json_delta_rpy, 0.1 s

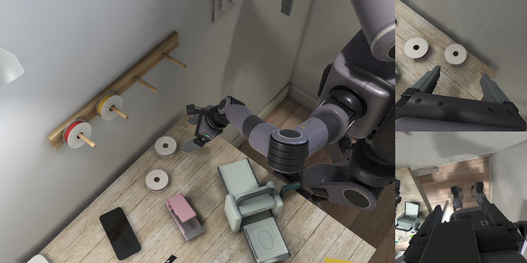R 338 48 1107, 0 0 -100, 0 -100 0, 94. L 386 473 823, 50 30 -81, 49 -87 -3, 94. Camera -124 1039 2071, 34 -40 -85, -76 -65 1

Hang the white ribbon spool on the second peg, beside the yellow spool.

{"left": {"position": {"x": -0.4, "y": -0.8, "z": -1.1}, "rotation": {"roll": -0.4, "pitch": -0.1, "yaw": 0.4}}}
